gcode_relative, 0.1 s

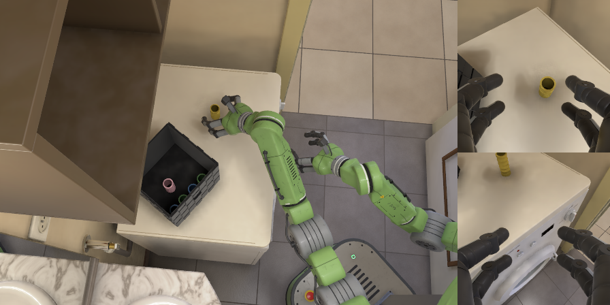R 551 -58 946, 77 7 -64, 9 -100 0, 55, tips 18 -36 147, 18 35 147, -18 36 147, -18 -36 146. L 785 76 986, 69 11 -71, 13 -99 -2, 71, tips 18 44 147, 18 -44 147, -18 -44 147, -18 43 147. Camera 360 377 2234, 24 -19 -95, -64 -77 -1

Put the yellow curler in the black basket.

T1 G91 G1 X0.0 Y0.0 Z0.0 A0.0 B0.0 C0.0 S55.7
T2 G91 G1 X1.6 Y-5.4 Z-6.8 A-0.3 B-0.4 C-1.8 S72.0
